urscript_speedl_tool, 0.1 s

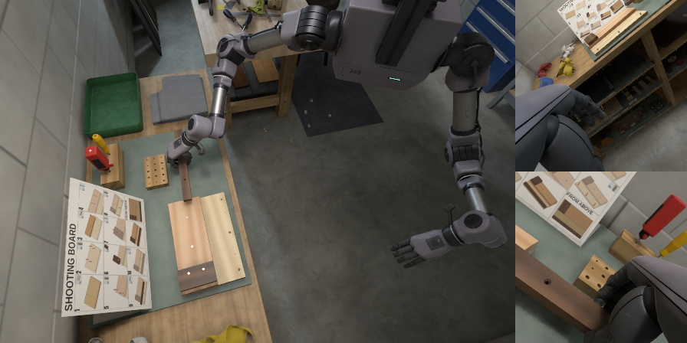R -289 1019 612, 0 100 0, -97 0 -26, 26, tips 15 25 124, 22 65 126, 5 66 126, -12 66 121, -31 60 109. L 532 948 250, 0 100 0, 97 0 24, 88, tips 15 5 124, 25 -98 126, 5 -98 125, -15 -99 122, -38 -94 107. Base. Camera 1109, 2 87 49, 100 -2 0

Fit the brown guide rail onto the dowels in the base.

speedl(in_tool([0.200, -0.079, -0.057, 0.00, 0.00, 0.00]), a=5) # right
rq_move(226) # right
set_thumb([0.000, 0.000, 0.000]) # right
set_index([0.000, 0.000, 0.000]) # right
set_middle([0.000, 0.000, 0.000]) # right
set_ring([0.000, 0.000, 0.000]) # right
set_little([0.000, 0.000, 0.000]) # right
speedl(in_tool([0.000, 0.000, 0.000, 0.00, 0.00, 0.00]), a=5) # left
rq_move(21) # left
set_thumb([0.000, 0.000, 0.000]) # left
set_index([0.000, 0.000, 0.000]) # left
set_middle([0.000, 0.000, 0.000]) # left
set_ring([0.000, 0.000, 0.000]) # left
set_little([0.000, 0.000, 0.000]) # left
set_base([0.000, 0.000, 0.00])
